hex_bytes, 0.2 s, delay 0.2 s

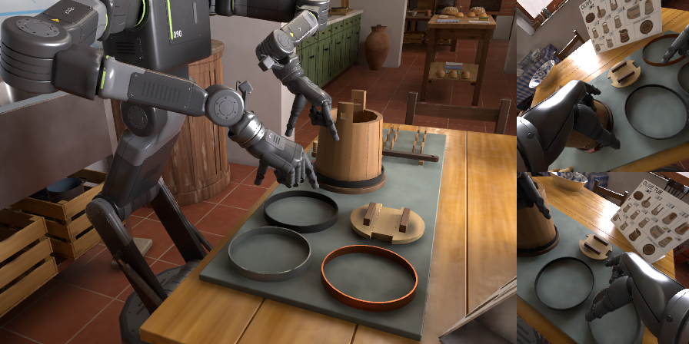R 49 380 794, 7 95 31, 98 -1 -21, 72, tips 15 -12 123, 15 105 124, 6 44 74, -10 40 66, -21 39 60. L 122 342 979, -2 99 -10, -92 2 39, 72, tips 15 12 123, 15 -106 124, 6 -44 74, -10 -40 66, -22 -39 60. Base. Camera 1315, -1 41 91, 100 2 0

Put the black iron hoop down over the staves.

79C8389377F482583140E8008008008008008008008008008008008008008008007C8804A0080287D781410800800800800800800800800800800800800800800800800800800
